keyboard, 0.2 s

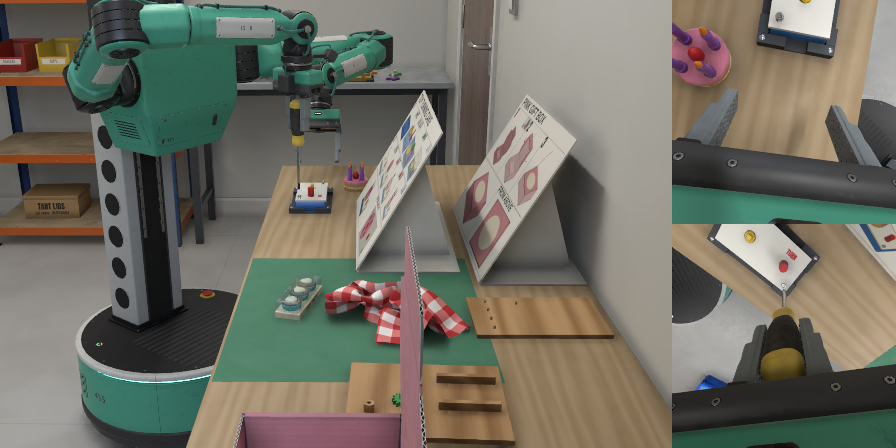R -87 381 1731, -1 100 0, 74 0 -68, 29. L -51 514 1946, -2 87 -50, -100 0 3, 85. Base. Camera 582, 0 34 94, 100 1 0

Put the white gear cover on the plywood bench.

R> r34 s5 q5 x28 L> a1 r2 s10 i3
